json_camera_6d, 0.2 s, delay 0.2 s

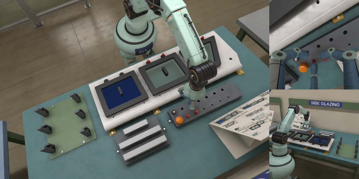R 276 51 824, 11 46 88, 80 48 -35, 29, tips 0 -22 133, 20 11 133, -19 11 133. Base. Camera 866, -11 -46 -88
{"arm": {"position": [0.276, 0.051, 0.824], "rotation": [0.586, -0.746, 0.316, 0.803, 0.484, -0.348], "gripper": 0.029, "thumb": [0.000, -0.022, 0.133], "index": [0.020, 0.011, 0.133], "middle": [-0.019, 0.011, 0.133]}, "base": [0.000, 0.000, 0.000]}

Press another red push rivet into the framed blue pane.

{"arm": {"position": [0.314, 0.106, 0.827], "rotation": [0.587, -0.744, 0.319, 0.802, 0.480, -0.356], "gripper": 0.029, "thumb": [0.000, -0.022, 0.132], "index": [0.020, 0.011, 0.132], "middle": [-0.020, 0.011, 0.132]}, "base": [0.000, 0.000, 0.000]}
